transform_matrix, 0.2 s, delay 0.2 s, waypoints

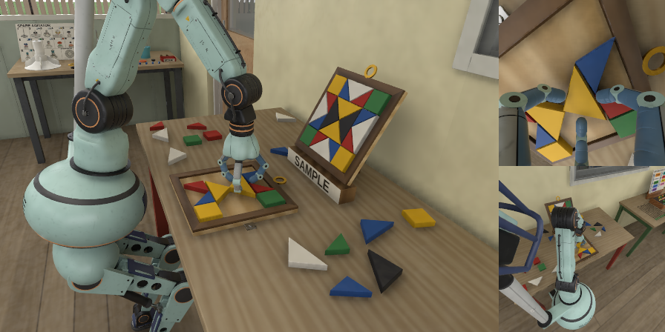R 264 -277 848, 0 0 -100, 49 -87 0, 49, tips 0 -34 134, 28 15 133, -27 15 133. Base. Camera -36 -1009 1323, 36 81 -47, 92 -39 2
matrix: 0.874 0.486 0.003 0.264 0.486 -0.874 -0.003 -0.277 0.001 0.004 -1.000 0.848; gripper: 0.049; thumb: 0.000 -0.034 0.134; index: 0.028 0.015 0.133; middle: -0.027 0.015 0.133
base: 0.000 0.000 0.000

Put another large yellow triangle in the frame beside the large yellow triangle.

matrix: 0.869 0.495 0.001 0.264 0.495 -0.869 -0.005 -0.277 -0.001 0.005 -1.000 0.857; index: 0.030 0.016 0.135; middle: -0.027 0.015 0.132
base: -0.001 0.000 0.000
